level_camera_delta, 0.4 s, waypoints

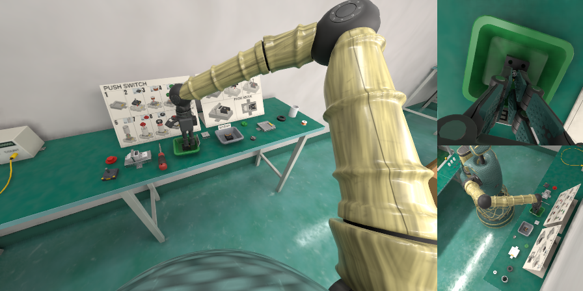R -145 454 551, 0 100 0, -28 0 96, 7. Head -6 41. Camera 497, 0 66 75, 100 0 0

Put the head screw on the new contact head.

R500499500500500500534 E501500
